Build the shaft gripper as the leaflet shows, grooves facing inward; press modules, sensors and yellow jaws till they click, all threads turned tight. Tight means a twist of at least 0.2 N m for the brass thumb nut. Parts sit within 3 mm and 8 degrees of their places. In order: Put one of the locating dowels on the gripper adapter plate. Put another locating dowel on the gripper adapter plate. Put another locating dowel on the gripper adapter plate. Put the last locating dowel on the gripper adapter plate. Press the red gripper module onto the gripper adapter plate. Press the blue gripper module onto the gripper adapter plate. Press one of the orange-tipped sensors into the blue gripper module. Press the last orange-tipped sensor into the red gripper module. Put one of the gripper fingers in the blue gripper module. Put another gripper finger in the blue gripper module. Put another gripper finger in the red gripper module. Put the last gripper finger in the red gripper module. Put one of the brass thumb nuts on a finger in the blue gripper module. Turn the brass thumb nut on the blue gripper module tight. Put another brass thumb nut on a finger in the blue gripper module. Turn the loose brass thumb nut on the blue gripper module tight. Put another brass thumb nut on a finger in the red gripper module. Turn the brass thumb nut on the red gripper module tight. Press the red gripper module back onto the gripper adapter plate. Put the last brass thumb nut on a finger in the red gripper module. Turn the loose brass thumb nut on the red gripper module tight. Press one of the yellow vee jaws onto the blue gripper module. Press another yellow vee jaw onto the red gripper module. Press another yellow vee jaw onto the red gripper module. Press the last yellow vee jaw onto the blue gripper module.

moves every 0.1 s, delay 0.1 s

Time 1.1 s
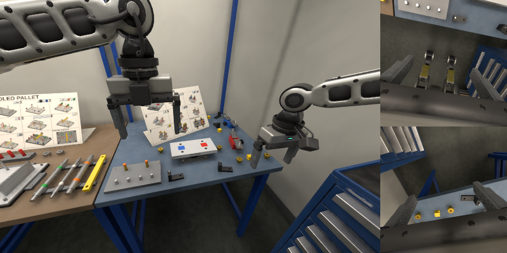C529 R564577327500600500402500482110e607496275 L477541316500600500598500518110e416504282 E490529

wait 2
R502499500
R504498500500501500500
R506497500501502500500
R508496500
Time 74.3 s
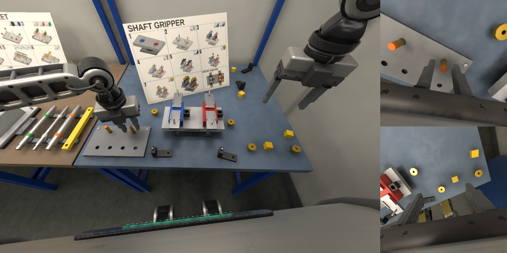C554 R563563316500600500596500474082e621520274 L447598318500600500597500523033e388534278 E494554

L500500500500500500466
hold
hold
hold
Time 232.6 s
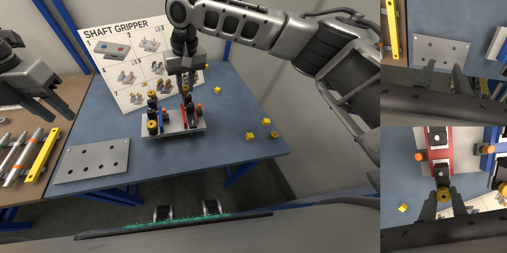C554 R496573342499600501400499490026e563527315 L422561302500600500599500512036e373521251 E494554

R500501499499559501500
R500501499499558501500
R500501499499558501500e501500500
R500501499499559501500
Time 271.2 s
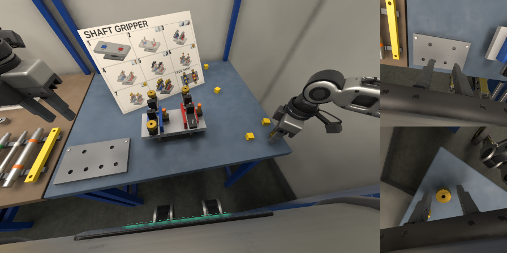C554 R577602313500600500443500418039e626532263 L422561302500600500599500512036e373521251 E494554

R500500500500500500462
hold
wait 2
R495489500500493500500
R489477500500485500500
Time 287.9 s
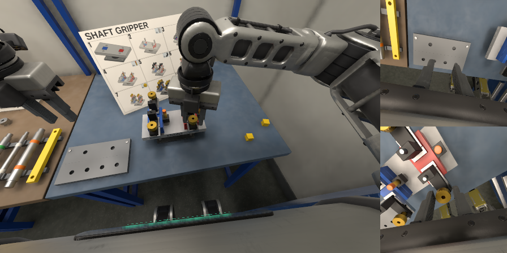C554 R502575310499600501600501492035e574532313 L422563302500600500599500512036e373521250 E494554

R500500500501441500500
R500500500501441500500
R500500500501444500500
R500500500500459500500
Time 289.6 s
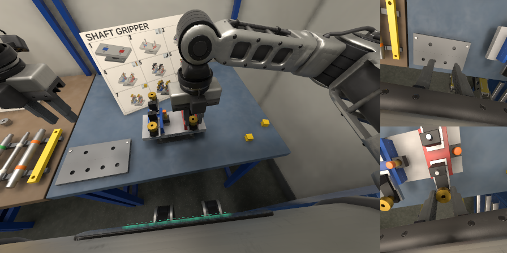C554 R502576310499600500600501501026e574532313 L422563302500600500599500512036e373522250 E494554

R501500501500559501500
R501500501499559501500
R501500501499559501500e501499499
R501500501500559500500 Le500500500
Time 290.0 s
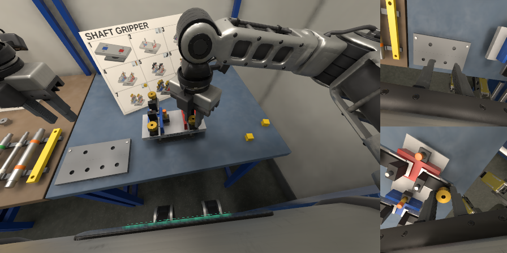C554 R502576310499600500565501424026e574533313 L422563302500600500599500512036e373522250 E494554

R501500501500559500500e502499500
R502500500499559500500
R502500500499559500500
R502500500499559500500
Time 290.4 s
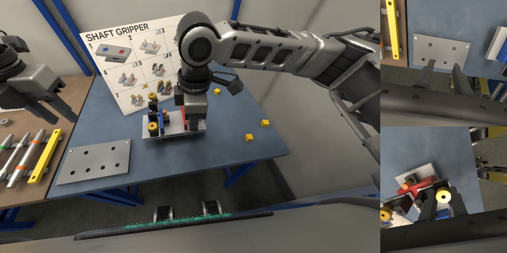C554 R502576310499600501494501400026e574533313 L422564302500600500599500512036e373522250 E494554

R502500500499559500500e502500500
R502500500499559500500
R501500500499559501500
R501500500499559501500e501498500
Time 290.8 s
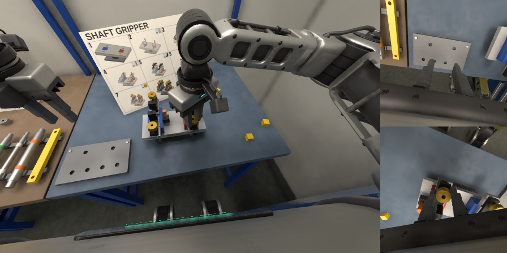C554 R502576310499600501420500441026e574532313 L422563302500600500599500512036e373522250 E494554

R501500500499559501500
R501500499499559501500
R501500499499559501500
R501500499499559501500
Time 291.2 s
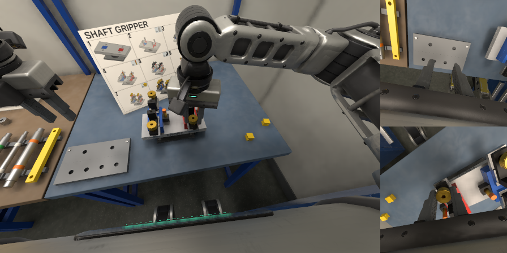C554 R502575310500600501406499534026e573531313 L422562302500600500599500512036e373521250 E494554

R501500500499556501500
R501500500499541501500
R500500500500524501510
R500500500500511501509
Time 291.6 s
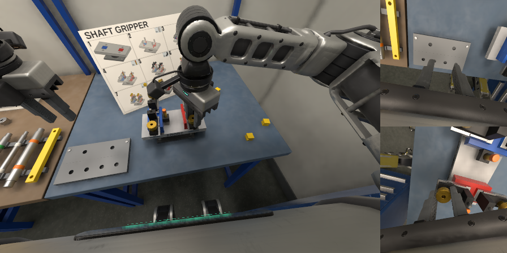C554 R502575310499600501443499582028e574532313 L422562302500600500599500512036e373521251 E494554

hold
hold
R500500500500500500500
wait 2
R500500500500476500500
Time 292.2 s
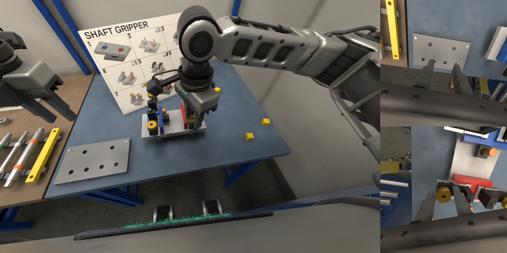C554 R502575310499600500446499584035e574532313 L422562302500600500599500512036e373521251 E494554

R500500500501451500500e499496500
R500500500501442499500
R500500500501441499500
R500500500500441500500
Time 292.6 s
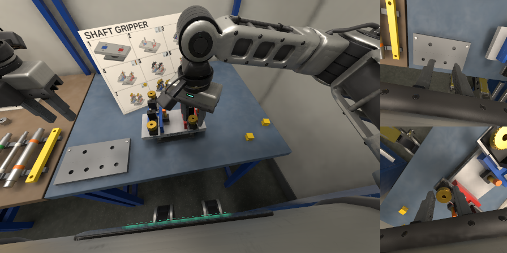C554 R502575310499600501402499521035e574531313 L422562302500600500599500512036e373521251 E494554

R500500500500441500500
R500500500501441500500
R500500500501441499500e499498500
R500500500501442499500
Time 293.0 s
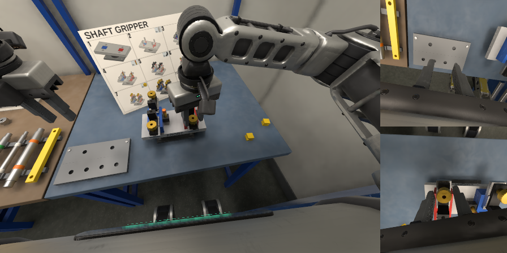C554 R502575310499600501421500438035e574532313 L422562302500600500599500512036e373522250 E494554

R500501500500442500500
R500501499500441500500
R500499500501441500500
R500499500501441499500e499496501
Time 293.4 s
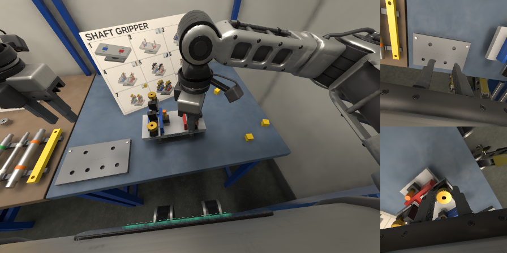C554 R502576310499600500485500401035e574533312 L422563302500600500599500512036e373522250 E494554

R500500500501441499500
R500500500501441500500
R500499500500441500500
R501500500500441500500e501497499
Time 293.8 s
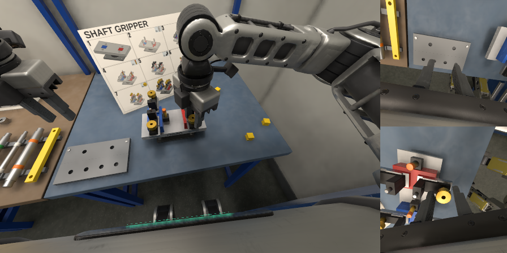C554 R502574310499600501567501425035e574531313 L422561302500600500599500512036e373521251 E494554

R500500500501441500500
R500501500501442500500
R500502500501442499500
R500500500501441500500
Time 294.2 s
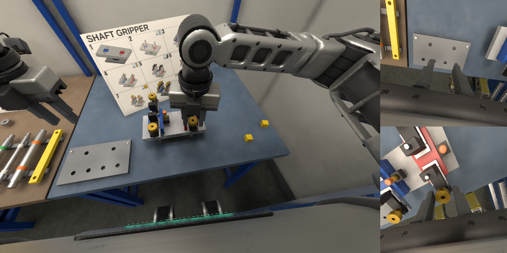C554 R502577310499600500599501513035e574533313 L422564302500600500599500512036e373522250 E494554

R500499500501441500500
R500499500500441500500
R500500500500444500500
R500500500501459500500
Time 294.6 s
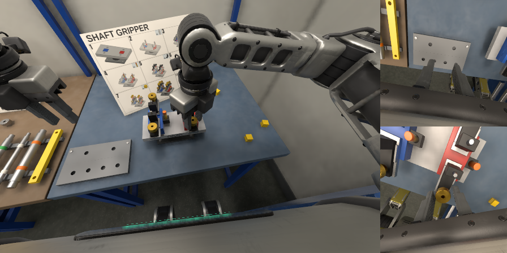C554 R502577310499600500562500578035e574533313 L422564302500600500599500512036e373522250 E494554

R500500500501476500465
R500500500500489500500
hold
hold
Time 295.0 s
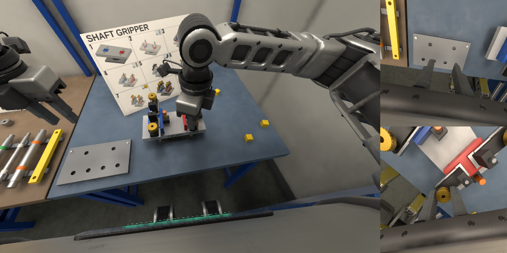C554 R502577310499600501534500594026e574533313 L422564302500600500599500512036e373522250 E494554

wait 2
R500500500500524500500
R500500500499549500500
R500500501499558500500
R500500501499558500500
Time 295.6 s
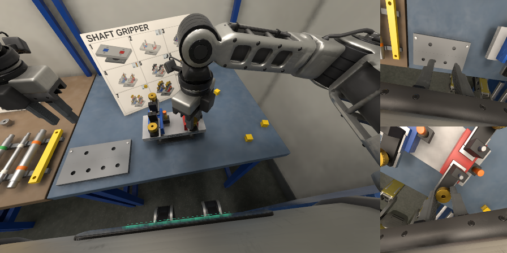C554 R502577310499600501564500577026e574533313 L422564302500600500599500512036e373522250 E494554

R500500501499559501500
R500500501499559501500
R501500501500559501500e502499500
R501500501500559500500
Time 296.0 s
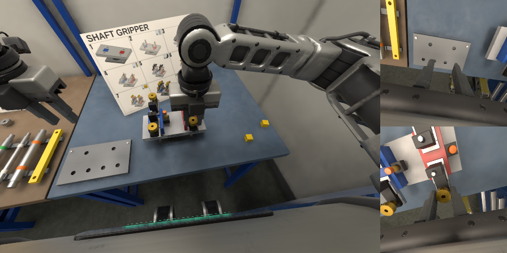C554 R502577309499600500600501501026e574534313 L422564302500600500599500512036e373522250 E494554

R501500501499559500500
R501500501499559501500
R501500501500559500500
R502500501500559500500
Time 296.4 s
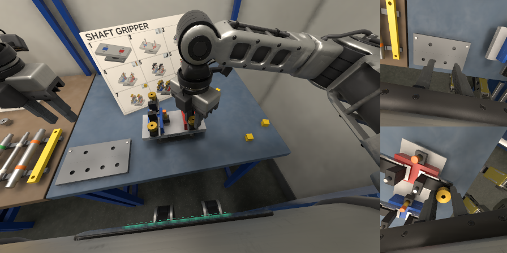C554 R502576310499600500565501424026e574534313 L422563302500600500599500512036e373522250 E494554

R502500501499559500500
R502500500499559500500
R502500500499559500500
R502500500499559500500
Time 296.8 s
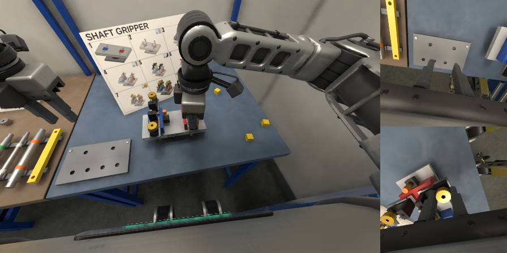C554 R502576310499600501473500404026e573535312 L422563302500600500599500512036e373522250 E494554

R502500500499559500500e503490500
R502500500499559500500e504486500
R502501499499559501500
R501500499499559501500e502498500
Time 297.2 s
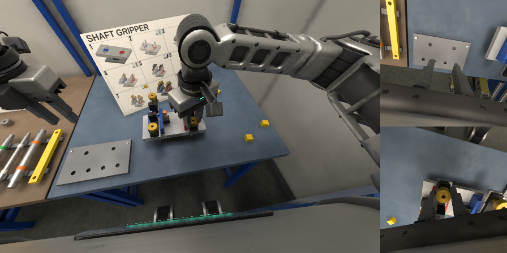C554 R502578310499600501409500459026e574534312 L422565302500600500599500512036e373522250 E494554

R500500499499559501500
R500501499499559501500
R499501499499559501500
R499500499499556501500
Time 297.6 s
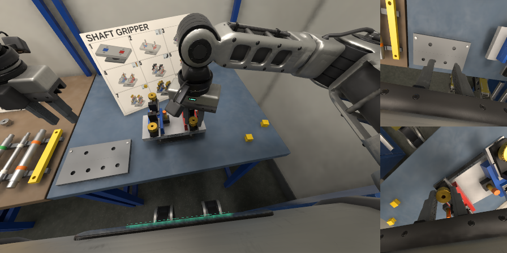C554 R502577310500600501406499534026e574533313 L422564302500600500599500512036e373522250 E494554

R499500500499541501500
R499500500500524501510
R500500500500511501509
hold
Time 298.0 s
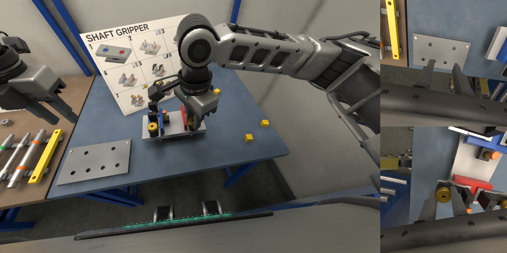C554 R502577310499600501443499582034e573534313 L422564302500600500599500512036e373522250 E494554

hold
hold
hold
R500500500500476500500
R500500500501451500500e500496500
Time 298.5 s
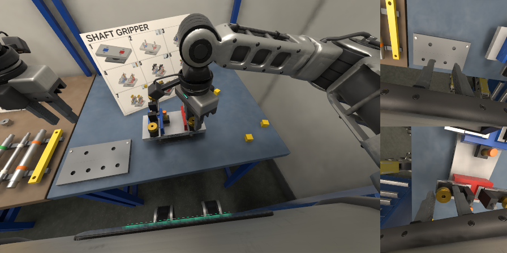C554 R502577310499600500442499582035e574534312 L422564302500600500599500512036e373522250 E494554

R500500500501442499500
R500500500501441499500
R500500500500441500500
R500500500500441500500
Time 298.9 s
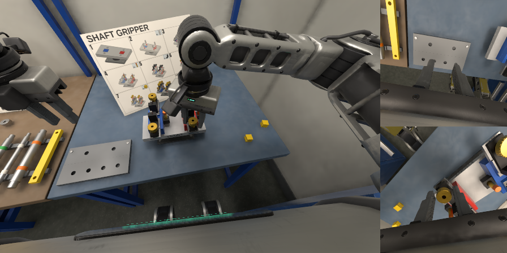C554 R502578310499600501402499521035e574534313 L422564302500600500599500512036e373522250 E494554

R500500500501441500500
R500500500501441500500e501497500
R500500500501441499500
R500500500501441499500
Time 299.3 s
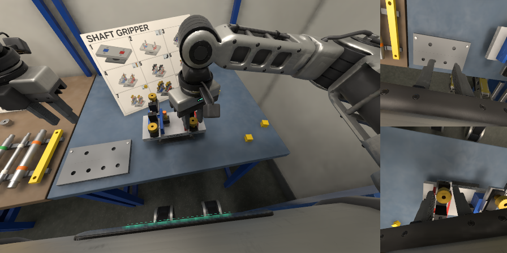C554 R502578310499600500421499438035e574533312 L422564302500600500599500512036e373522250 E494554

R500500500501441500500
R500500500500441500500
R500500500500441499500
R500500500501441499500e500495501
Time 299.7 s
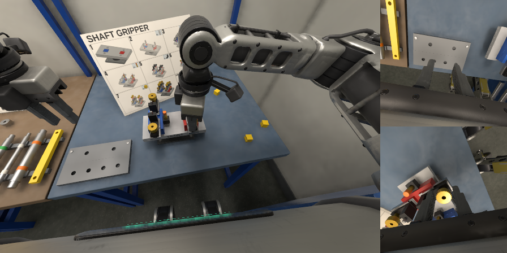C554 R502578310499600500497500400035e574533312 L422564302500600500599500512036e373522250 E494554

R500500500501441500500 Le500501500
R500500500500441500500
R500499500501441500500
R500501500501441500500
